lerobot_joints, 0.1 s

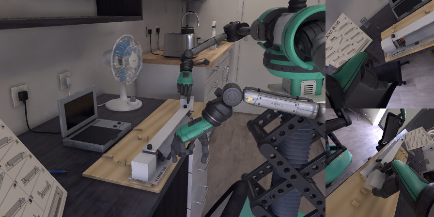R joints 88 65 -104 104 118 -50 -66, 427 -187 104, -2 1 -100, 3 100 1, 35, tips 15 12 124, 15 77 125, 6 45 62, -10 43 56, -22 41 51. L joints -19 56 25 115 55 -63 9, 426 433 121, -2 0 -100, -100 1 2, 44, tips 15 -6 125, 14 -86 126, 7 -44 74, -10 -40 66, -21 -39 59. Torso joints 266. Base. Camera 440 1130 511, 8 -94 -33, -100 -9 0
{"right_j1.pos": 88.5, "right_j2.pos": 64.6, "right_j3.pos": -103.8, "right_j4.pos": 103.5, "right_j5.pos": 118.3, "right_j6.pos": -50.3, "right_j7.pos": -65.9, "right_grip.pos": 36, "right_thumb_x.pos": 14.9, "right_thumb_y.pos": 11.6, "right_thumb_z.pos": 124.3, "right_index_x.pos": 14.7, "right_index_y.pos": 77.2, "right_index_z.pos": 125.1, "right_middle_x.pos": 6.3, "right_middle_y.pos": 45.2, "right_middle_z.pos": 62.2, "right_ring_x.pos": -10.1, "right_ring_y.pos": 43.1, "right_ring_z.pos": 55.8, "right_little_x.pos": -21.9, "right_little_y.pos": 41.5, "right_little_z.pos": 51.2, "left_j1.pos": -19.4, "left_j2.pos": 55.6, "left_j3.pos": 24.6, "left_j4.pos": 115.1, "left_j5.pos": 55.1, "left_j6.pos": -62.7, "left_j7.pos": 8.5, "left_grip.pos": 46, "left_thumb_x.pos": 14.7, "left_thumb_y.pos": -6.4, "left_thumb_z.pos": 124.5, "left_index_x.pos": 14.4, "left_index_y.pos": -86.5, "left_index_z.pos": 125.5, "left_middle_x.pos": 6.7, "left_middle_y.pos": -43.9, "left_middle_z.pos": 74.0, "left_ring_x.pos": -10.2, "left_ring_y.pos": -40.1, "left_ring_z.pos": 66.1, "left_little_x.pos": -21.2, "left_little_y.pos": -39.4, "left_little_z.pos": 59.3, "t1.pos": 266.0, "forward.pos": 0.0, "left.pos": 0.0, "turn_left.pos": 0.0}

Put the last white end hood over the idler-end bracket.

{"right_j1.pos": 87.1, "right_j2.pos": 61.3, "right_j3.pos": -101.6, "right_j4.pos": 99.6, "right_j5.pos": 121.3, "right_j6.pos": -56.7, "right_j7.pos": -75.8, "right_grip.pos": 20, "right_thumb_x.pos": 15.0, "right_thumb_y.pos": 24.5, "right_thumb_z.pos": 123.2, "right_index_x.pos": 15.9, "right_index_y.pos": 64.9, "right_index_z.pos": 123.3, "right_middle_x.pos": 6.3, "right_middle_y.pos": 44.4, "right_middle_z.pos": 62.9, "right_ring_x.pos": -10.2, "right_ring_y.pos": 43.4, "right_ring_z.pos": 55.5, "right_little_x.pos": -21.2, "right_little_y.pos": 40.7, "right_little_z.pos": 51.3, "left_j1.pos": -19.4, "left_j2.pos": 55.5, "left_j3.pos": 24.7, "left_j4.pos": 115.1, "left_j5.pos": 55.1, "left_j6.pos": -62.8, "left_j7.pos": 8.5, "left_grip.pos": 46, "left_thumb_x.pos": 14.7, "left_thumb_y.pos": -6.5, "left_thumb_z.pos": 124.5, "left_index_x.pos": 14.5, "left_index_y.pos": -86.7, "left_index_z.pos": 125.5, "left_middle_x.pos": 6.7, "left_middle_y.pos": -43.9, "left_middle_z.pos": 74.1, "left_ring_x.pos": -10.3, "left_ring_y.pos": -40.1, "left_ring_z.pos": 65.9, "left_little_x.pos": -20.9, "left_little_y.pos": -39.5, "left_little_z.pos": 59.3, "t1.pos": 265.9, "forward.pos": 0.0, "left.pos": 0.0, "turn_left.pos": 0.0}
